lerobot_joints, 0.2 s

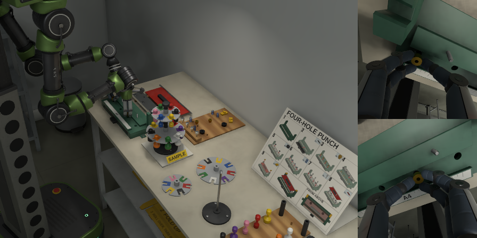R joints 13 -14 118 34 -89 116, 390 -235 861, -4 -3 -100, -57 -82 5, 8, tips 0 -13 145, 12 15 147, -12 9 145. L joints -34 14 87 32 -87 130, 434 -86 860, -17 11 -98, 1 -99 -11, 8, tips 0 14 145, 12 -14 147, -12 -8 145. Torso joints 675. Base. Camera -719 -1515 2038, 62 53 -58, 66 -75 2
{"right_j1.pos": 12.9, "right_j2.pos": -14.3, "right_j3.pos": 118.0, "right_j4.pos": 34.3, "right_j5.pos": -89.0, "right_j6.pos": 116.0, "right_grip.pos": 6, "right_thumb_x.pos": 0.0, "right_thumb_y.pos": -12.6, "right_thumb_z.pos": 144.5, "right_index_x.pos": 11.5, "right_index_y.pos": 14.8, "right_index_z.pos": 146.5, "right_middle_x.pos": -11.5, "right_middle_y.pos": 9.4, "right_middle_z.pos": 145.0, "left_j1.pos": -33.7, "left_j2.pos": 13.5, "left_j3.pos": 87.0, "left_j4.pos": 32.2, "left_j5.pos": -86.9, "left_j6.pos": 130.1, "left_grip.pos": 6, "left_thumb_x.pos": 0.0, "left_thumb_y.pos": 13.9, "left_thumb_z.pos": 145.2, "left_index_x.pos": 11.5, "left_index_y.pos": -13.8, "left_index_z.pos": 146.7, "left_middle_x.pos": -11.5, "left_middle_y.pos": -8.0, "left_middle_z.pos": 144.9, "t1.pos": 675.1, "forward.pos": 0.0, "left.pos": 0.0, "turn_left.pos": 0.0}

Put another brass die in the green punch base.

{"right_j1.pos": 11.7, "right_j2.pos": -13.5, "right_j3.pos": 116.9, "right_j4.pos": 33.0, "right_j5.pos": -89.8, "right_j6.pos": 117.5, "right_grip.pos": 0, "right_thumb_x.pos": 0.0, "right_thumb_y.pos": -9.0, "right_thumb_z.pos": 143.4, "right_index_x.pos": 11.5, "right_index_y.pos": 8.7, "right_index_z.pos": 144.4, "right_middle_x.pos": -11.5, "right_middle_y.pos": 10.0, "right_middle_z.pos": 145.1, "left_j1.pos": -33.0, "left_j2.pos": 13.2, "left_j3.pos": 86.4, "left_j4.pos": 33.5, "left_j5.pos": -85.8, "left_j6.pos": 128.8, "left_grip.pos": 0, "left_thumb_x.pos": 0.0, "left_thumb_y.pos": 9.2, "left_thumb_z.pos": 143.5, "left_index_x.pos": 11.5, "left_index_y.pos": -5.3, "left_index_z.pos": 143.7, "left_middle_x.pos": -11.5, "left_middle_y.pos": -7.2, "left_middle_z.pos": 144.6, "t1.pos": 675.1, "forward.pos": 0.0, "left.pos": 0.0, "turn_left.pos": 0.0}
